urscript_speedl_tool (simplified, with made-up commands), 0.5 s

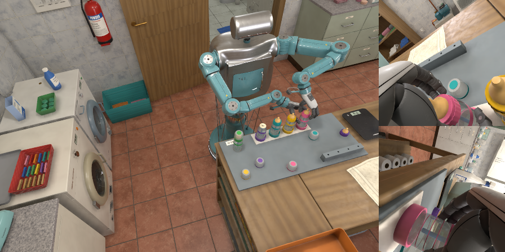R 581 1129 942, 36 47 -81, 91 1 41, 45, tips 15 16 125, 21 77 125, 3 76 125. L 580 1069 935, -1 100 0, -62 -1 78, 55, tips 15 -12 124, 21 -82 125, 4 -82 125. Base. Camera 2063, -7 76 64, 100 9 0

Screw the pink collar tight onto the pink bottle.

right: speedl(in_tool([0.000, 0.000, 0.000, 0.00, 0.00, 0.00]), a=5)
right: rq_move(174)
right: set_thumb([0.000, 0.000, 0.000])
right: set_index([0.000, 0.000, 0.000])
right: set_middle([0.000, 0.000, 0.000])
left: speedl(in_tool([0.000, -0.001, -0.001, 0.02, 0.00, -1.27]), a=5)
left: rq_move(149)
left: set_thumb([0.000, -0.015, 0.000])
left: set_index([0.000, 0.018, 0.000])
left: set_middle([0.000, 0.017, 0.000])
set_base([0.000, 0.000, 0.000])
